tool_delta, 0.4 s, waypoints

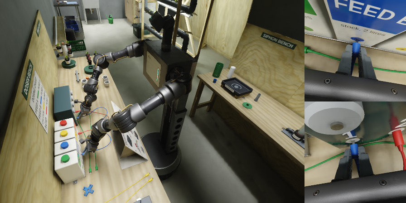R -552 1013 916, -54 81 -24, -41 -1 91, 13. L -403 1012 588, -53 81 -23, -41 -1 91, 13. Base. Camera 1071, 4 66 75, 100 -6 0

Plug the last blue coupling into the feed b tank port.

R506499504500500500491 L507500505500500500487 B500500500
